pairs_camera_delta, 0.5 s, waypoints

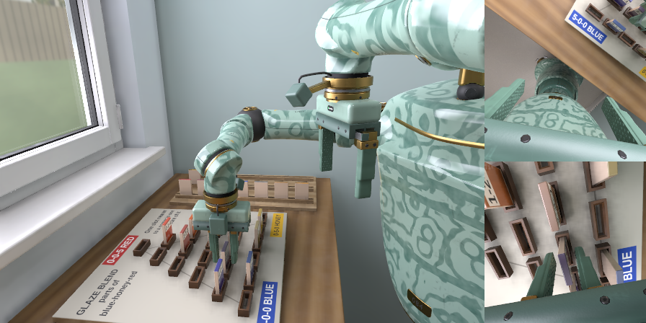R -36 201 726, 5 95 32, 99 1 -16, 28. L 157 22 535, 4 95 31, -20 -29 93, 110. Base. Camera 466, -4 -95 -31

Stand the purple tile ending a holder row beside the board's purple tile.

R: position x=-2 y=-62 z=+9 rotation rx=-0.3 ry=-5.7 rz=-1.8 | L: position x=+0 y=+0 z=+0 | base forward=+0 left=+0 turn_left=+0.0
